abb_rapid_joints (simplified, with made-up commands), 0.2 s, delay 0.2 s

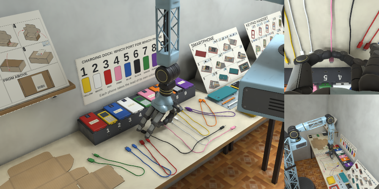R joints 18 69 2 109 -11 -6 -77, 609 -145 35, 13 1 -99, 33 94 5, 0, tips 0 -11 158, 30 117 163, 0 8 160, -30 118 163. Torso joints 793. Base. Camera 17 808 822, 52 -71 -48, -83 -55 -8
MoveAbsJ [17.7,69.4,1.7,109.5,-10.8,-5.7,-76.6], v10, fine, tool0;
g_MoveTo 0.0;
Set_thumb [0.0,-11.4,157.8];
Set_index [30.3,117.1,162.7];
Set_middle [0.0,8.1,160.3];
Set_ring [-30.3,117.6,163.0];
Set_torso [793.3];
Set_base [0.0,0.0,0.0];

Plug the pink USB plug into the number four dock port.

MoveAbsJ [17.8,68.9,1.8,109.7,-10.9,-5.3,-76.6], v10, fine, tool0;
g_MoveTo 0.4;
Set_thumb [0.0,-7.9,155.8];
Set_index [30.3,108.6,169.3];
Set_middle [0.0,3.1,157.3];
Set_ring [-30.3,110.5,168.3];
Set_base [0.2,0.0,0.0];
